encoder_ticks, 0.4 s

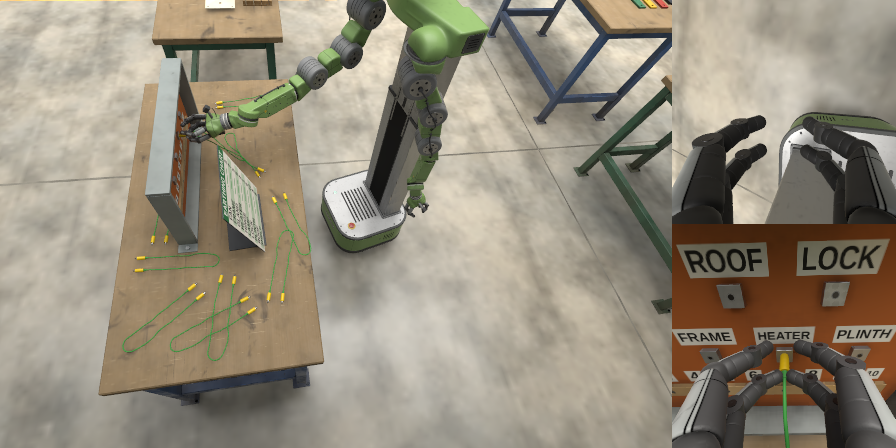R joints -15 27 41 17 102 35 -24, 842 -111 1029, 94 -23 -26, -24 -97 0, 22, tips 18 -19 146, 18 19 146, -18 9 143, -18 -9 144. L joints -17 -34 9 26 0 -21 -153, -146 275 491, -27 11 -96, 96 1 -27, 40, tips 18 28 147, 18 -28 147, -18 -28 147, -18 28 147. Torso joints 757. Base. Camera 773 1000 2112, -26 -43 -87, -92 38 8
1874,2350,2511,2244,3205,2445,1770,22,18,-19,146,18,19,146,-18,9,143,-18,-9,144,1854,1660,2147,2345,2045,1814,308,40,18,28,147,18,-28,147,-18,-28,147,-18,28,147,757,0,0,2048

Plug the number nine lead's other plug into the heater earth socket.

1872,2333,2526,2251,3205,2447,1767,24,18,-21,146,18,21,146,-18,9,141,-18,-10,141,1855,1661,2144,2344,2043,1817,308,40,18,28,147,18,-28,146,-18,-28,146,-18,28,146,757,0,0,2048
